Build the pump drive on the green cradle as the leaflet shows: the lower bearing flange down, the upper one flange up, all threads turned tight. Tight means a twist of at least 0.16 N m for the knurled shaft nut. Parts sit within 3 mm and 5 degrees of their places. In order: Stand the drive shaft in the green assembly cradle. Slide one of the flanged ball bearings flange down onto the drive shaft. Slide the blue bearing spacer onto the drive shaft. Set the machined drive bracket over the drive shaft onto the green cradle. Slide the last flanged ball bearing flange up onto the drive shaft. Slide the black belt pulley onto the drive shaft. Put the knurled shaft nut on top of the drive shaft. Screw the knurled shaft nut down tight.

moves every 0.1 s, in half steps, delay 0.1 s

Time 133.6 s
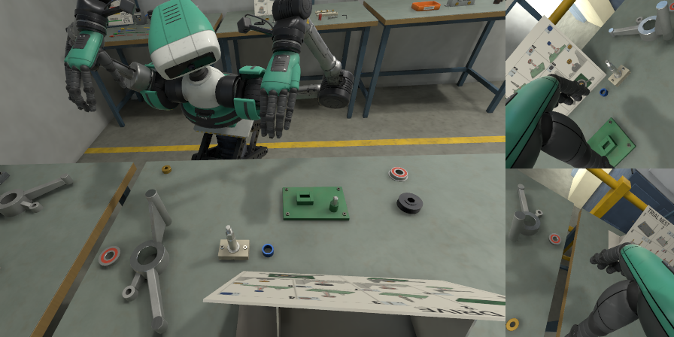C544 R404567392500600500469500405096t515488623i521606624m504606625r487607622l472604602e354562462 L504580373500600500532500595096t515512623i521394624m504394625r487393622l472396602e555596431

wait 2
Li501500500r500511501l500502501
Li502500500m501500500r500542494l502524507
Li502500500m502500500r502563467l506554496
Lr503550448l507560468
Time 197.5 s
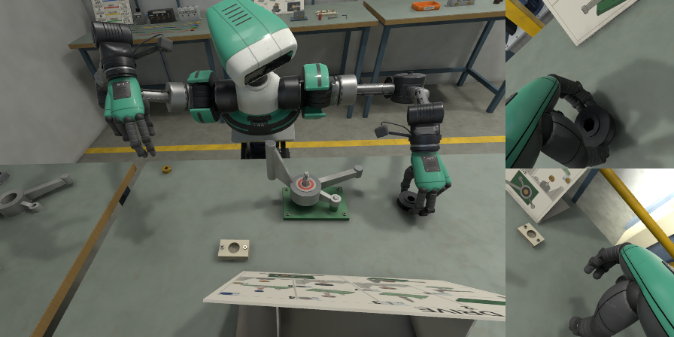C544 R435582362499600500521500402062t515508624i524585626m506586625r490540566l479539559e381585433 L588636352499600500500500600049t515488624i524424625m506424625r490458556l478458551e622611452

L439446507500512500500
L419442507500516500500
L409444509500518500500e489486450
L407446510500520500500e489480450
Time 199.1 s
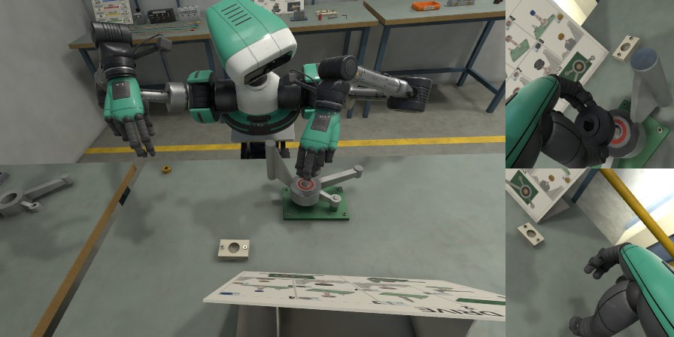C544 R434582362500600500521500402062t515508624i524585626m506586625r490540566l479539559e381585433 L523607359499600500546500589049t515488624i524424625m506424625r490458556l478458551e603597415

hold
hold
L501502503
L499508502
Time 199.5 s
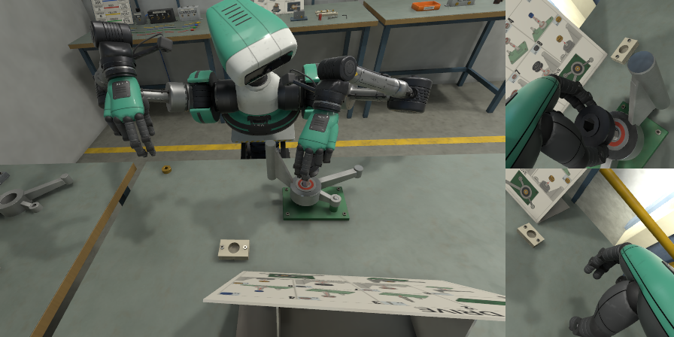C544 R435582362500600500521500402062t515508624i524585626m506586625r490540566l479539559e381585433 L523607359499600500546501589049t515488624i524424625m506424625r490458556l478458551e603597415

L500516500501498503500
L500520500
L501522503
L501520503
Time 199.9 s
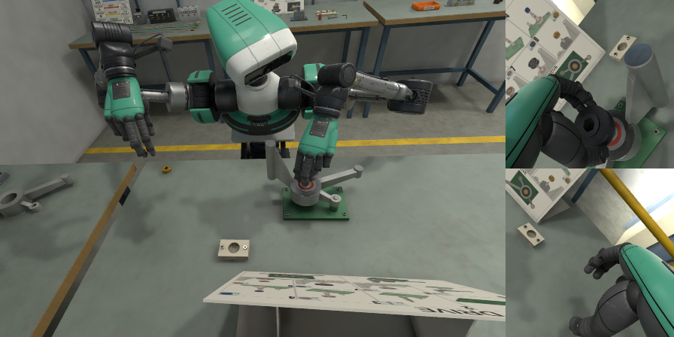C544 R435582362500600500521500402062t515508624i524585626m506586625r490540566l479539559e381585433 L523612359498600500545501589049t515488624i524424625m506424625r490458556l478458551e605599415

L500520500t500484498m501508498r500499500
L500518500
L499520502
L499520502
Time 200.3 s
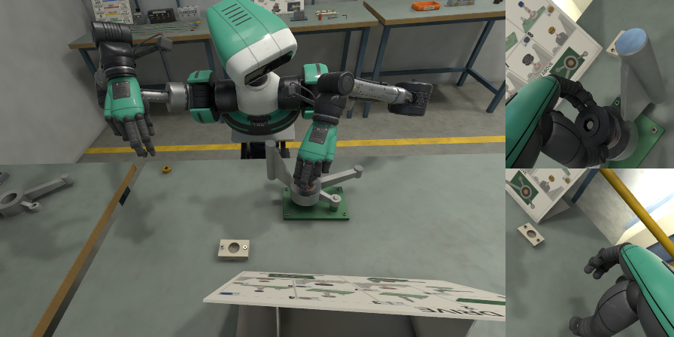C544 R435582362500600500521500402062t515508624i524585626m506586625r490540566l479539559e381585433 L523616359498600500545501589049t515488624i524424625m507424625r490457556l478458551e606601416

L500518500
L502514501
hold
hold
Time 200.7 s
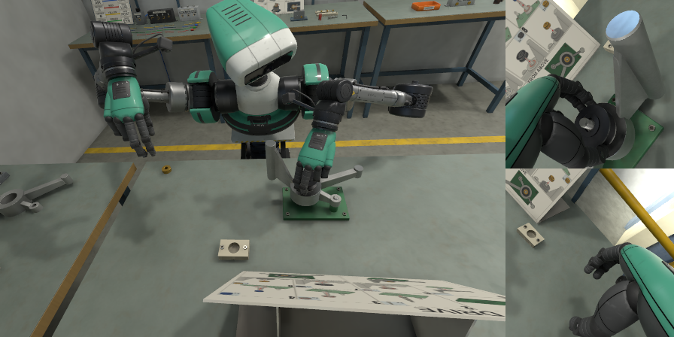C544 R435582362500600500521500402062t515508624i524585626m506586625r490540566l479539559e381585433 L523619359498600500545501589049t514488624i524424625m507424625r490457556l478458551e606602417

hold
L500500500t501488499i499506499m500506499
L500498500t500496500i500502500m500502500
Lt500501500i500499500m500499500
L500492500t500501500i500499500m500499500
L499472502t500501500i500498500m500498500
L499452502t500502500i500497500m500498500
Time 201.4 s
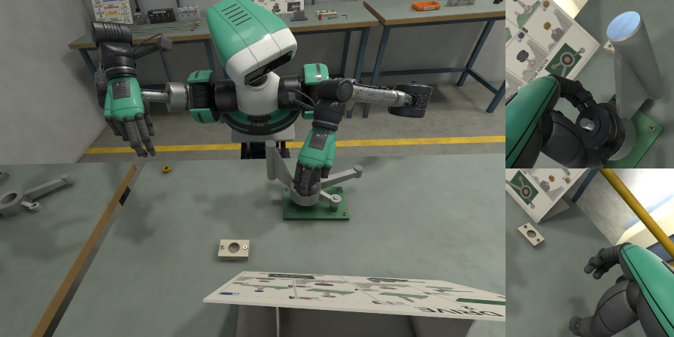C544 R435582362499600500521500402062t515508624i524585626m506586625r490540566l479539559e381585433 L523617359497600501545501589053t515490624i524422625m507422626r490457556l478458551e606602416

L501440503t500505500i500493500m500493500r500501501l500501501e490476493
L499444502t500505500i500492500m500491500r500502504e488474493
L500462500t500503500i500494500l501502505e493482497
Lr500501507l501501503
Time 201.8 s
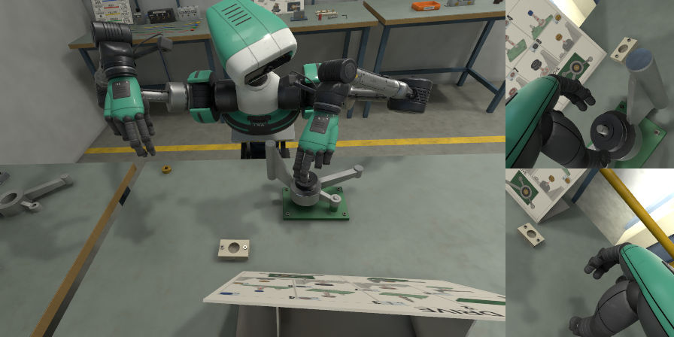C544 R435582362500600500521500402062t515508624i524585626m506586625r490540566l479539559e381585433 L523607359498600500545501589066t515495624i524414625m507413626r490459559l478459553e603597415

Lt500499500l501501505
Lm499500500r500500504l500501504
Lr500500502l500501504
Li500499500r500500502l500500502
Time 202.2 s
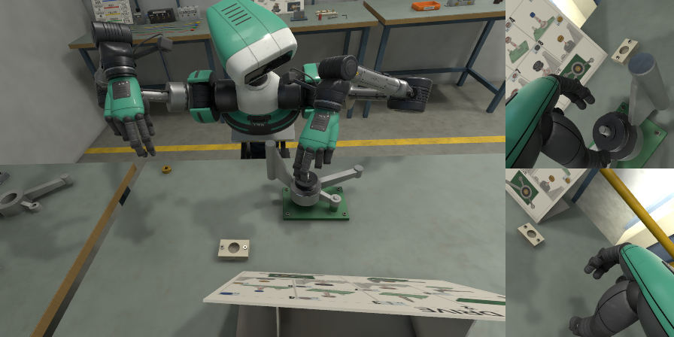C544 R435582362500600500521500402062t515508624i524585626m506586625r490540566l479539559e381585433 L523607359498600500545501589066t514494624i524413625m506413626r490459565l478461558e603597415

R495498502 L494494504500502500500t501494500i500506500m500506500
R484498502 L483484508500504500500t501488500i500512500m500511500
R467498501 L466468514500506500500t500496500i499502500m500501499
R446500503 L445452522500510500500t500491500i499503500m500503499r500500498l501500499
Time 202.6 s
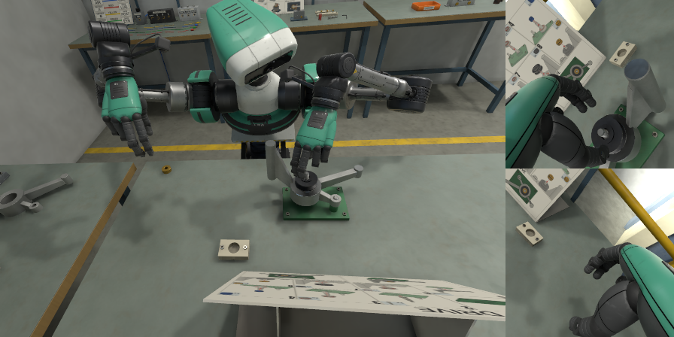C544 R431582362499600500521500402062t515508624i524585626m506586625r490540566l479539559e380586434 L519604360498600501547501588050t515486624i524421625m506420625r490459566l478461559e601595413

R433500504 L427440528500514500500t500498500i500503500m500504500r500501500l501500500
R429500504e482512527 L419436531500516500500t500497500m500505500
R438500502 L414448533500516500500t500501500i500501500m501500500r500500501l500500501e442458473
R455498503 L411468536500516500500t500494500i500502500m500502500r500499499l500500499e442462478
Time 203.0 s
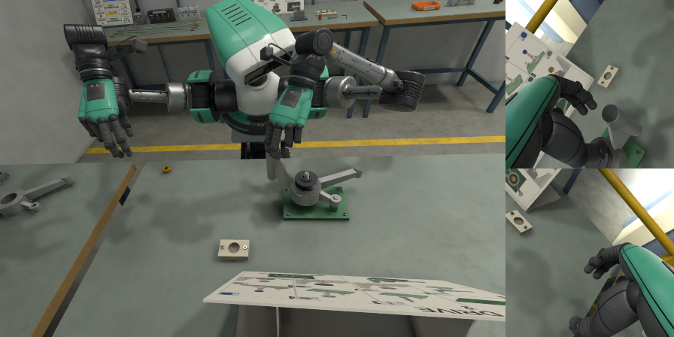C544 R418582362500600500521500402062t515508624i524585626m506586625r490540566l479539559e376589439 L503592366498600501556500583045t515483624i524424625m506423625r490460566l479461559e589587406

R476498501 L408494537500518500500t500499500i500501500r500499500l500500501e445476477
R491500501 L406522536500518500500t500496500i500503500l500501500e450494474
L407536534497518501500t500502500i500501500l500500501e448500474
L406542536498518499500i500499500e446502475
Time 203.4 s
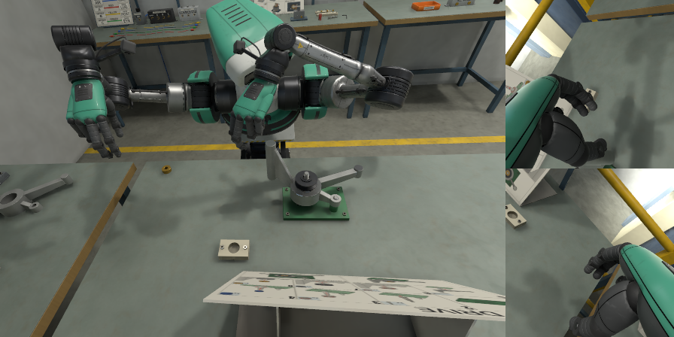C544 R415582362500600500521500402062t515508624i524585626m506586625r490540566l479539559e376590440 L484595374499600501566500575040t515480624i524426625m506425625r490459566l479461560e578584401

L406542538500518500500i500499500e444498478
L406546536500518500500
L406544536499518502500
L406546536499518502500
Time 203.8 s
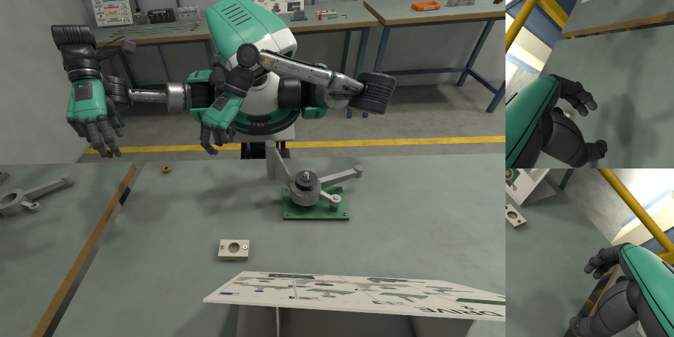C544 R415582362499600500521500402062t515508624i524585626m506586625r490540566l479539559e376589440 L465604382499600501576500565042t515482624i524425625m506425625r490459566l479461560e565584396

L406544536499518502500
L406544536500520500500e428504491
L406544536500520500500
L406544536499518502500
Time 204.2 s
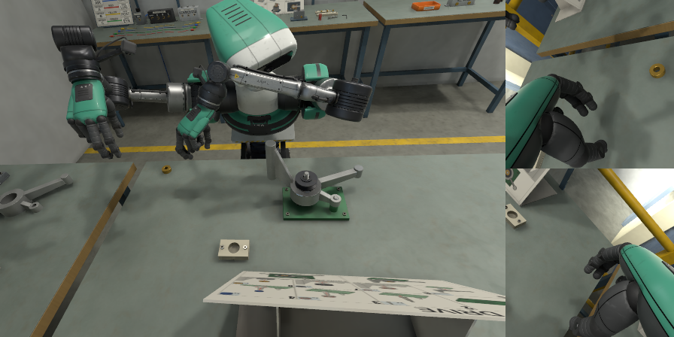C544 R415582362499600500521500402062t515508624i524585626m506586625r490540566l479539559e376589440 L446613389500600501584499554042t515482624i524425625m506425625r490459566l479461560e549585394

L406544536499518502500
L406544536499518502500e423504508
L409542535497518501500e426476525
L412540534497516501500e431462536
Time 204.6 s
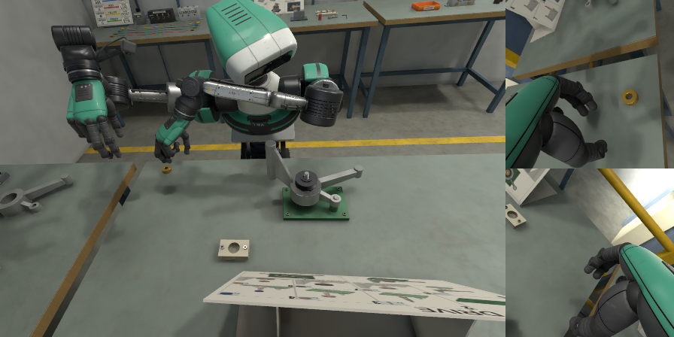C544 R415582362499600500521500402062t515508624i524585626m506586625r490540566l479539559e376589440 L426622397500600501590500543042t515482624i524425625m506425625r490459566l479461560e533585396

L427534530499514502500e437476532
L446522519499510502500e454492522
L470512509499506502500
hold
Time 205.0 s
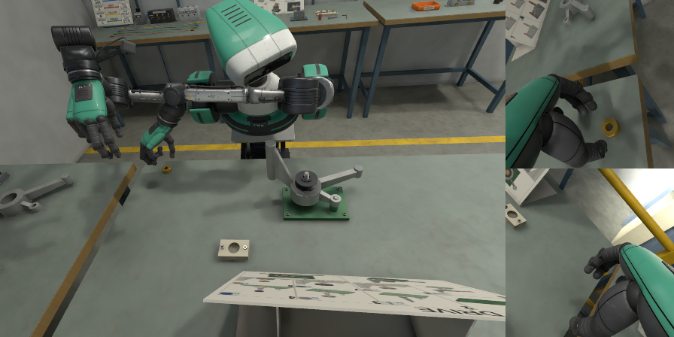C544 R415582362500600500521500402062t515508624i524585626m506586625r490540566l479539559e376590439 L414628401500600500593500536042t515482624i524425625m506425625r490459566l479461560e522583401

L499500502
hold
hold
L500506500
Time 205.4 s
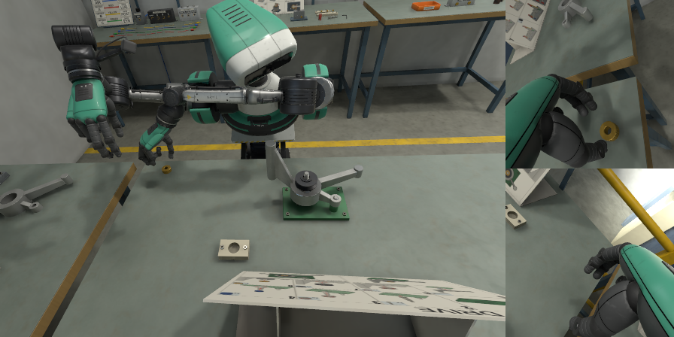C544 R415582362500600500521500402062t515508624i524585626m506586625r490540566l479539559e376590440 L414628401500600500593500536042t515482624i524425625m506425625r490459566l479461560e522583401

L500514500
L500528500502500501500
L500538500
L501542498
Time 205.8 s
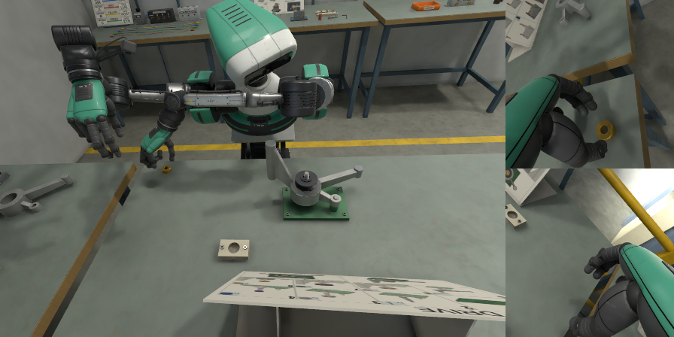C544 R415582362500600500521500402062t515508624i524585626m506586625r490540566l479539559e376590440 L414634401499600501593500536042t515482624i524425625m506425625r490459566l479461560e522585400

L500536500t500497500i500503500m500503500
L499526502t500491500i500508500m500508500
L499516502t500488500i500512500m500512500
Lt500489500i500512500m500512500e499496502
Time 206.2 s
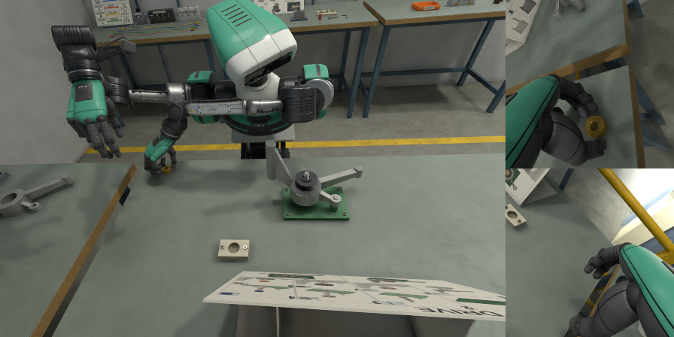C544 R415582362500600500521500402062t515508624i524585626m506586625r490540566l479539559e376590440 L414640401499600501593500536027t515475625i524432626m506432625r490459566l479461560e522588399

Lt500500499i500507500m500506500
Lt500495498i499501499m500501498r500500499l500500499
Lt501488496i499502498m500502497r500500497l500500497
Lt502483496i499503498m500503498l501500497
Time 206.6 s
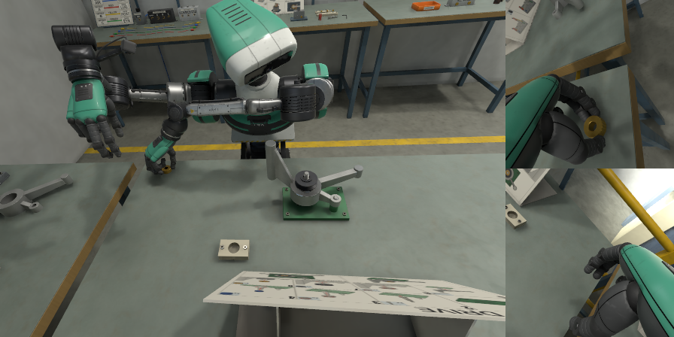C544 R415582362500600500521500402062t515508624i524585626m506586625r490540566l479539559e376589440 L414640401499600501593500536024t515474624i524435625m506435625r490459565l478461559e522587399

Lt502485496r500500497
Lt501487497i499506498m500506498r500500497l501499497
hold
Lr500500497l500500498
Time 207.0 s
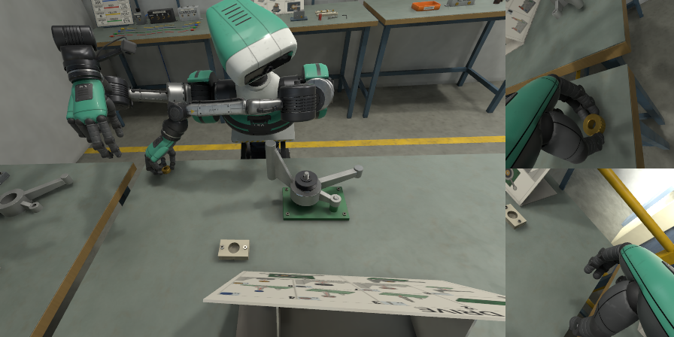C544 R415582362500600500521500402062t515508624i524585626m506586625r490540566l479539559e376589440 L414640401499600501593500536023t515472624i524435625m506434625r490459561l479460555e522587399

Lr500500497l500500498
hold
Lr500499497l500499498
hold
L503492499
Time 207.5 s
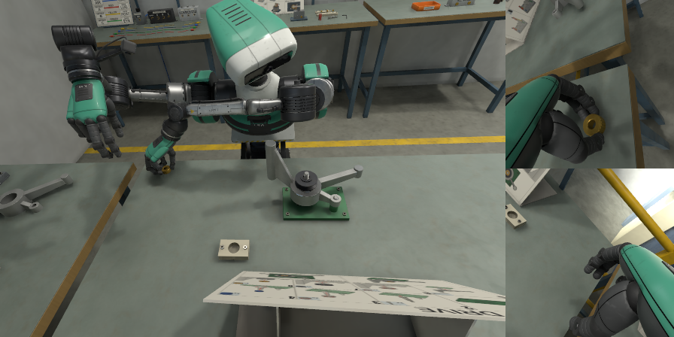C544 R415582362500600500521500402062t515508624i524585626m506586625r490540566l479539559e376589440 L414640401499600501593500536023t515472624i524435625m506434625r490459558l479459552e522587399

L505484498500498500500r499499499l500499499
L521468492500492500500
L540454487500484500500
L564444477500476500500
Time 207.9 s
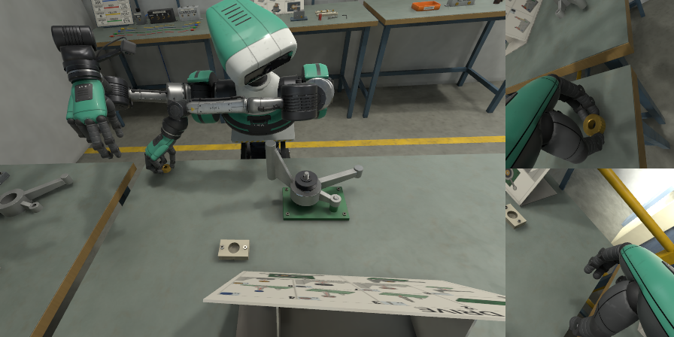C544 R415582362500600500521500402062t515508624i524585626m506586625r490540566l479539559e376589440 L417636400500600501592500539023t515472624i524435625m506434625r490458556l478458551e526584399

L582444470500470500500e574456501
L593442466500468500500e580454506
L595442466500466500500e580458510
L595442466500466500500e577466513
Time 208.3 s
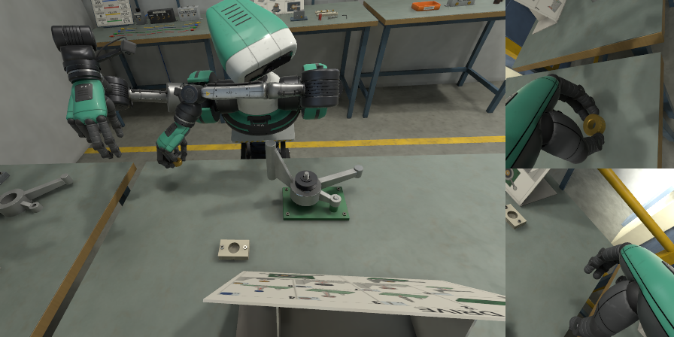C544 R415582362500600500521500402062t515508624i524585626m506586625r490540566l479539559e376590440 L433624394499600501582501558023t515472624i524435625m506434625r490458556l478458551e542575400

L595440466501466498500e574470516
L595442464501466498500e570474519
L595442464501464498500e566474524
L595444466501464498500e565480526
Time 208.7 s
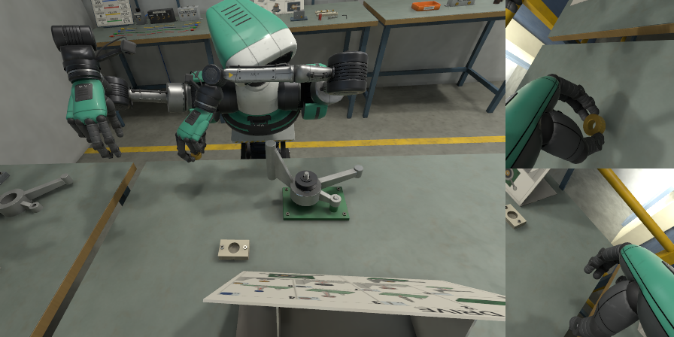C544 R415582362500600500521500402062t515508624i524585626m506586625r490540566l479539559e376589440 L453613386498600500565501576023t515472624i524435625m506434625r490458556l478458551e558570403

L593442466501466498500e559484525
L594442464501466498500
L595442464501466498500e553502514
L595442466501466498500e548506514
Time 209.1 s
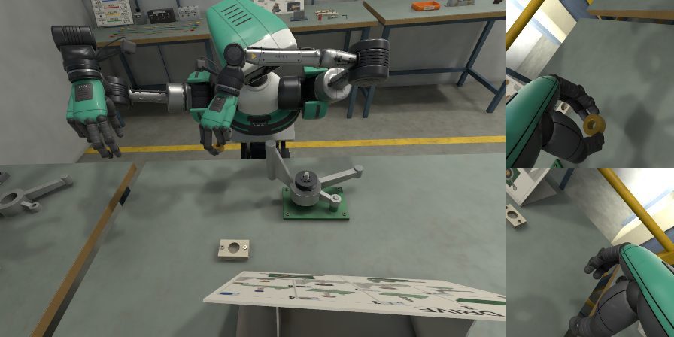C544 R415582362500600500521500402062t515508624i524585626m506586625r490540566l479539559e376589440 L472601379498600500544500590023t515472624i524435625m506434625r490458556l478458551e570568408

L595444464501464498500
L597450465501464498500
L598456463499464497500
L601478462499462497500
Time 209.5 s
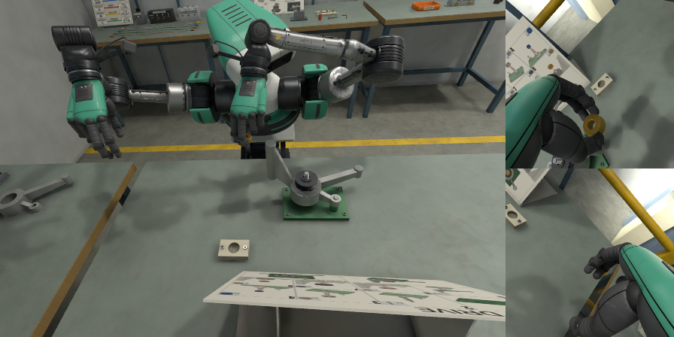C544 R415582362500600500521500402062t515508624i524585626m506586625r490540566l479539559e376590440 L492590372498600500521500598023t515472624i524435625m506434625r490458556l478458551e579568412

L599500462500462500500e547510522
L591532465500466500500e550518519
L581556469501470498500e547526513
L567574474501476498500
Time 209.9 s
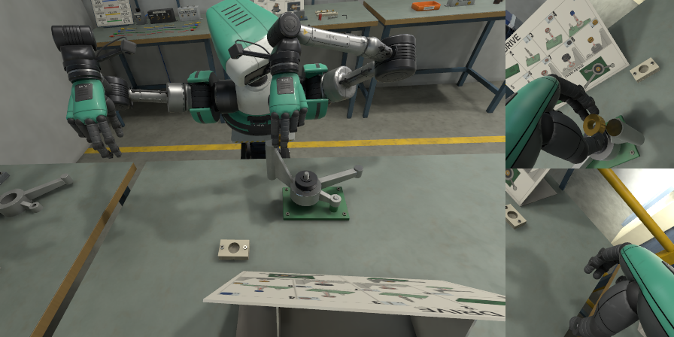C544 R415582362500600500521500402062t515508624i524585626m506586625r490540566l479539559e376589440 L511593364498600499496501600023t515472624i524435625m506434625r490458556l478458551e589572416

L557578479501480498500
L541564485501484498500
L527542492500488500500
L512520497
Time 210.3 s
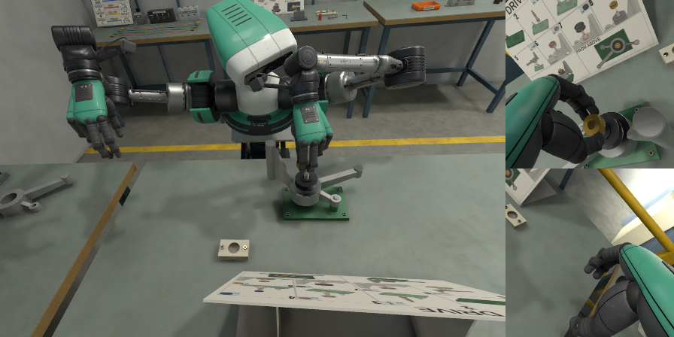C544 R415582362500600500521500402062t515508624i524585626m506586625r490540566l479539559e376589440 L522607360499600500482500598023t515472624i524435625m506434625r490458556l478458551e596579417

hold
L500498500
hold
L500498500499500497500
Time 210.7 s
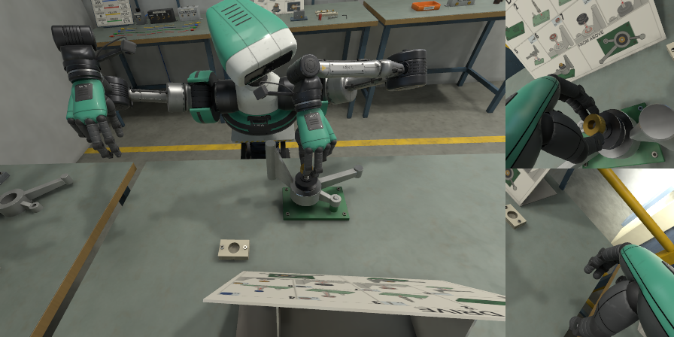C544 R415582362500600500521500402062t515508624i524585626m506586625r490540566l479539559e376589440 L523609360499600500481500598023t515472624i524435625m506434625r490458556l478458551e596579417

L502502501
L502504501500500496500
L502510501
L500514500501500498500
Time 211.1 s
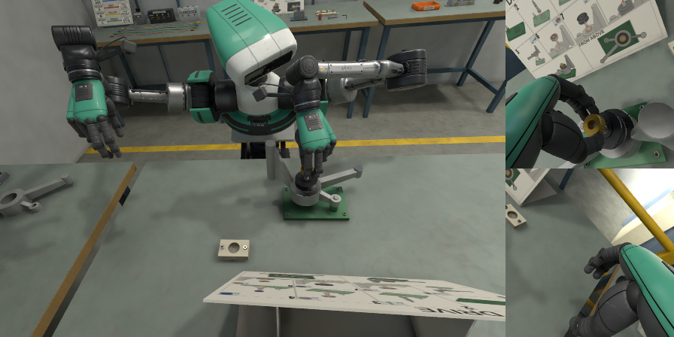C544 R415582362500600500521500402062t515508624i524585626m506586625r490540566l479539559e376589440 L523610360501600499481501598023t515472624i524435625m506434625r490458556l478458551e596579416

L500514500
L500510500
hold
hold
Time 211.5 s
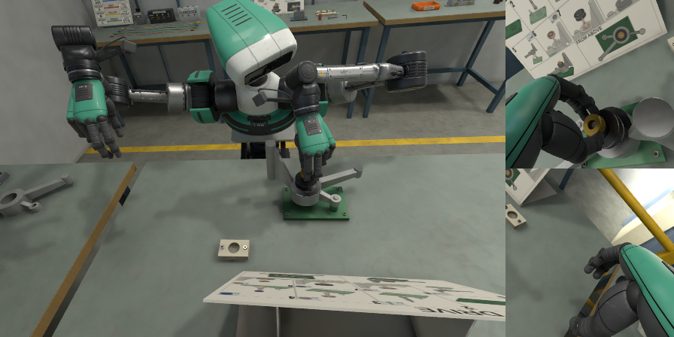C544 R415582362500600500521500402062t515508624i524585626m506586625r490540566l479539559e376589440 L523612360501600500481501598023t515472624i524435625m506434625r490458556l478458551e596580416

hold
L503498499502544501500e529518519
L503498499504588502500
L503498499501610503500
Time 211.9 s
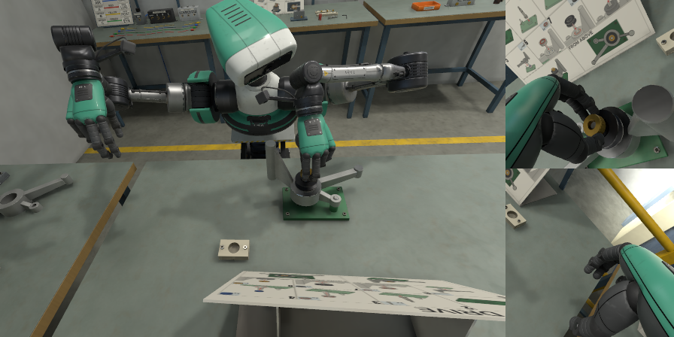C544 R415582362500600500521500402062t515508624i524585626m506586625r490540566l479539559e376590440 L523612360501600501510499600023t516472624i524435625m506435625r490458556l478458551e601584419

L503498499499610502500e540550519
L500498500499610502500
L500498500500610500500
L501498498502610501500
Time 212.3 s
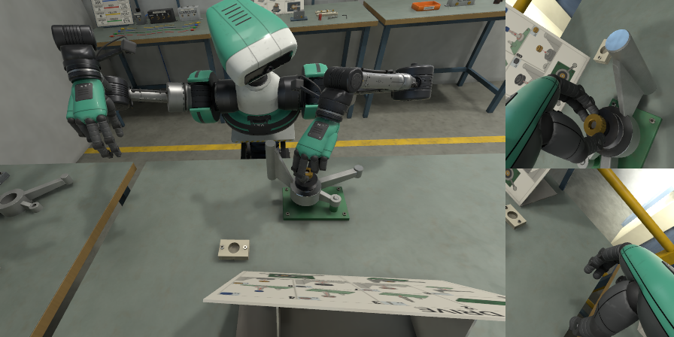C544 R415582362500600500521500402062t515508624i524585626m506586625r490540566l479539559e376589440 L523612360502600500577499564023t516472624i524434625m506435625r490458556l478458551e606593420

L501498498501610503500e474514463
L500498500501610503500
L500498500502610501500
L500500500502610501500
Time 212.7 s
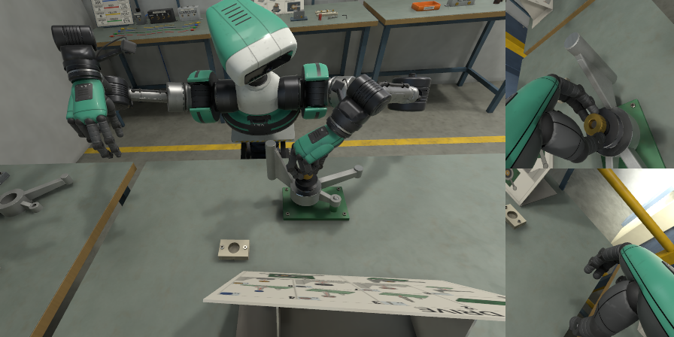C544 R415582362499600500521500402062t515508624i524585626m506586625r490540566l479539559e376589440 L523612359501600500600499493023t517472624i524434625m506435625r490458556l478458551e599596410

L500500500502610501500t498488497r500499499e421498436
L499500502500610500500
L499500502501602498500t498491498i500506499m500505498e416486453
L499498502503566499500t500497500i500502500m500502500r500501500
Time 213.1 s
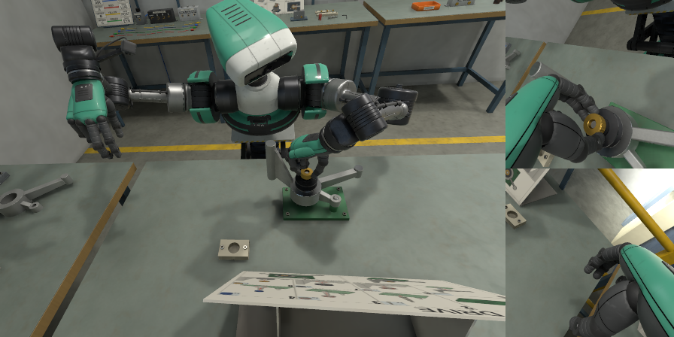C544 R415582362500600500521500402062t515508624i524585626m506586625r490540566l479539559e376589440 L523612359500600499567500426023t516472624i524434625m506435625r490457556l478458551e583595399

Lt501500500i500499500m500499500
L502500501t501501500i499498500
L502500501498490499500t500501500i500498500m500498500
L500500500498452499500t500502500i500497500m500498500e541496522
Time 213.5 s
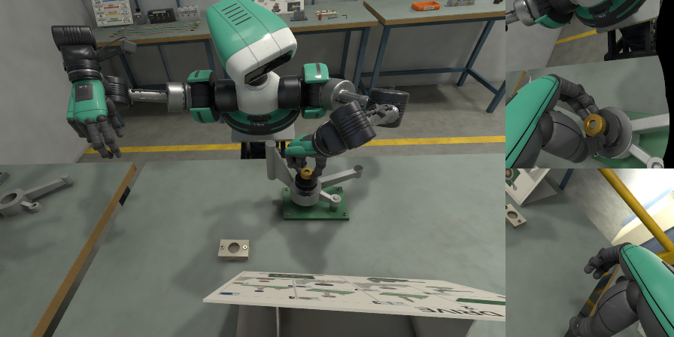C544 R415582362500600500521500402062t515508624i524585626m506586625r490540566l479539559e376589440 L523612359500600500560500420027t516474624i524432625m506433625r490458556l478458551e581595398

L500498500500410500500i500498500m500498500
L502498501500388500500i500499500m500498500r500500501
L503498503499384502500t500501500r500500503l500501501e589500566
L501498503499384502500t499501500m500499500r500501503l501502505
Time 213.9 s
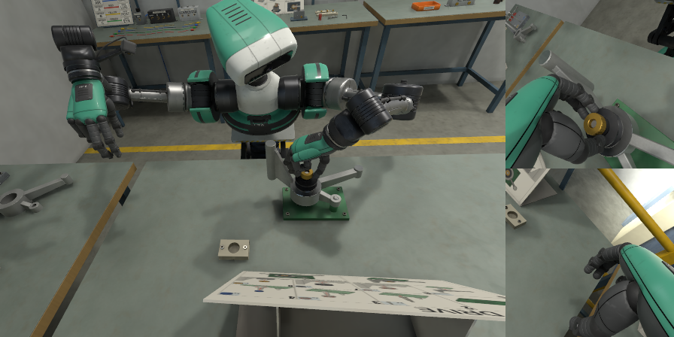C544 R415582362500600500521500402062t515508624i524585626m506586625r490540566l479539559e376589440 L523612359501600500598499478030t516475624i524430625m506431625r490458557l478459551e596595408

L499496502497382501500t499502500m500499500r500501507l500501504
L497498501497382501500l500501502e548484562
L499498502497384503500i500499500l501502503
L499496502497384503500r500500502
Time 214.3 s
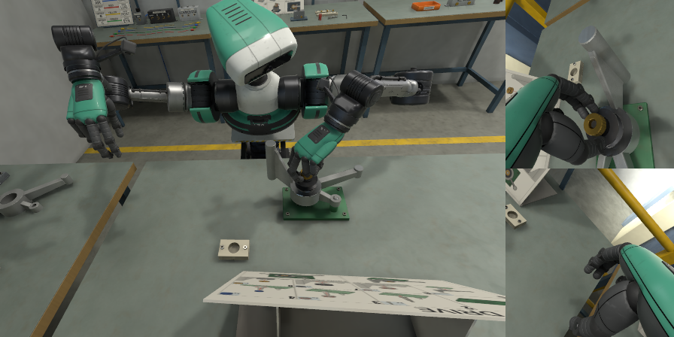C544 R415582362500600500521500402062t515508624i524585626m506586625r490540566l479539559e376589440 L523612359501600501582499557032t515477624i524430625m506430625r490459564l478461556e606592420

L499496502497382501500r500500502
L497498501497382501500l500500501e475450498
L498498499498384499500
L498498499498384499500l500499501e439450463
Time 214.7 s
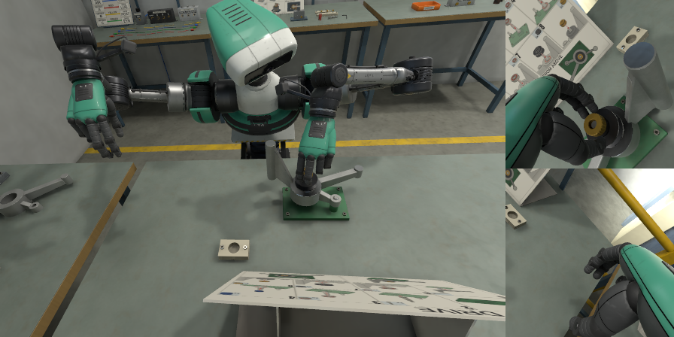C544 R415582362499600500521500402062t515508624i524585626m506586625r490540566l479539559e376589440 L523612360500600501515499599033t515477624i524429625m506430625r490460566l479462558e602583420

L498498499498382499500t500497500i500502500m500502500l500499501
L498500499498382499500t500495500i500505500m500505500l500499501
L500498500499382497500t500495500e406452460
L499498502499384497500t499500500i500505500m500505500e401450471
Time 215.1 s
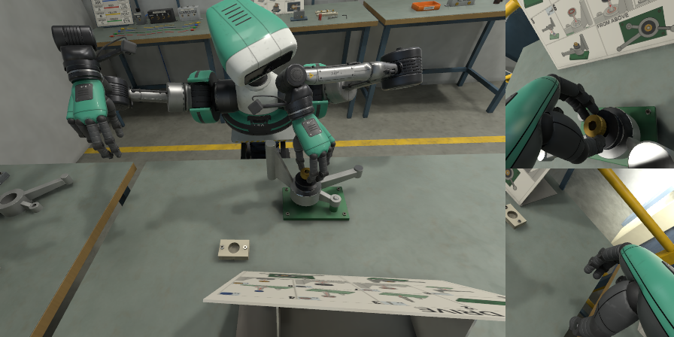C544 R415582362499600500521500402062t515508624i524585626m506586625r490540566l479539559e376589440 L523613359499600501437499578027t515475625i524433625m506434625r490459566l479461559e586574412

L499498502499390497500t500501500i500505500m500505500e405448488
L500498500499430497500i500505500m500505500
Lt501495499i500501499m500501499
Lt502488497i499501499m500503498r500500498l500500498
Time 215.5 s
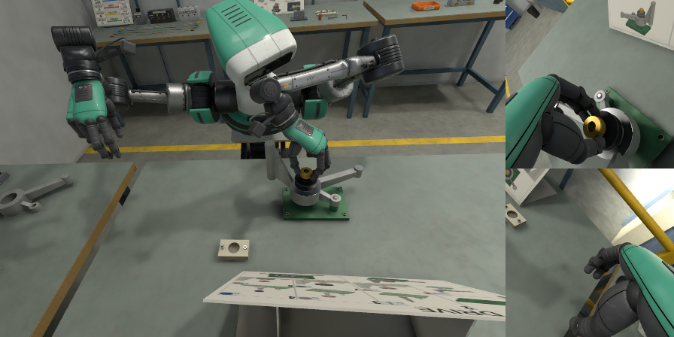C544 R415582362500600500521500402062t515508624i524585626m506586625r490540566l479539559e376590439 L523612359501600500407501537025t514476625i524437625m506436626r490459566l479461559e574568410

L499498502500508500500t502482496i499503498m500505497r500500497l501500497e504494506
L499498502500546500500i499506498m500506497e532498516
L500498500500586500500m499507497r500500497l501499497
L502498501502608501500t501487496r500500497
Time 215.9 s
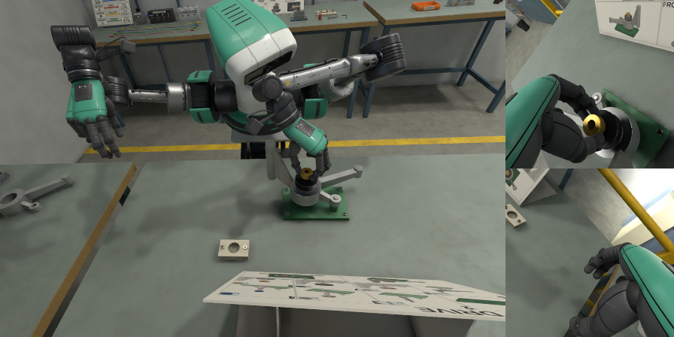C544 R414582362500600500521500402062t515508624i524585626m506586625r490540566l479539559e376589440 L523612359501600500422500563022t515472624i524436625m506435625r490460563l479461556e580568412

L502498501502614501500l500500498
R500500500 L500498500500616500500t499487496r500500497l500500498
L502498501500618500500
L502498501499618502500r500499497l500499498
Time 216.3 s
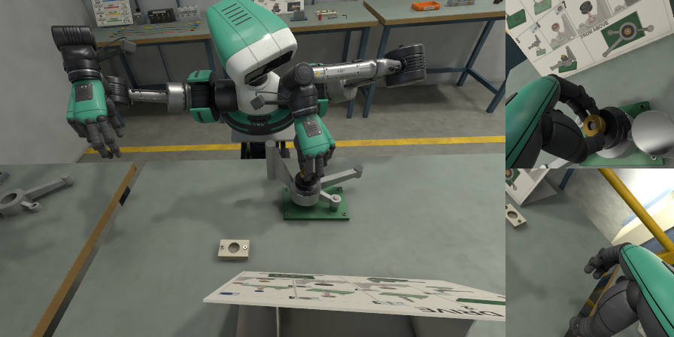C544 R415582362500600500521500402062t515508624i524585626m506586625r490540566l479539559e376589440 L523612359501600501493499600022t516473624i524436625m505436625r490460559l479460553e598580418

L502498501499616502500
L502498501501616503500
L503498499502616501500t498487497r500499499l500499499
L503498499502616501500e502532486
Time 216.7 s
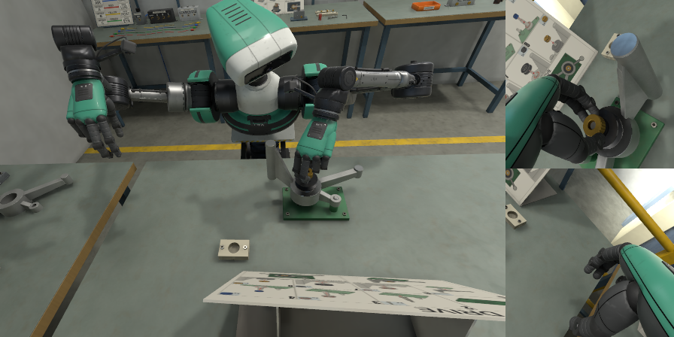C544 R415582362500600500521500402062t515508624i524585626m506586625r490540566l479539559e376589440 L523612360502600500569499573022t516472624i524436625m505436625r490459557l478459552e606592421

L501498498501616503500
L501498498501618503500t497487497m501507498r499499499
L501498498504618502500e448510439
L500500500504618500500
